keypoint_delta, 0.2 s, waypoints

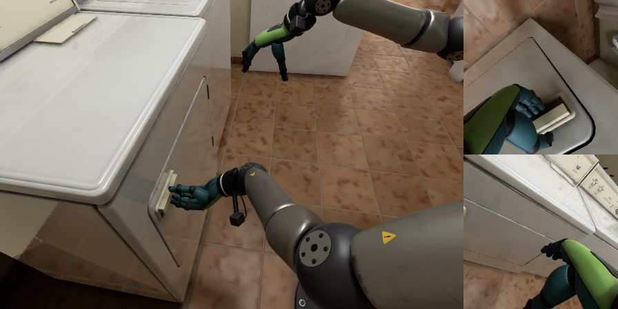R 88 371 623, 0 100 0, -90 0 44, 96, tips 15 -12 123, 21 106 124, 4 106 125, -13 107 122, -28 104 102. L -157 568 348, -99 -8 10, 8 -100 -2, 42, tips 15 -18 124, 21 -75 125, 4 -75 125, -12 -76 122, -27 -78 109. Camera 1250, -1 76 65, 100 1 0

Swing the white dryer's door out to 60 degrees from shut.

L494501501501496500501505500t500500500i500499500m500500500r500500500l500500500
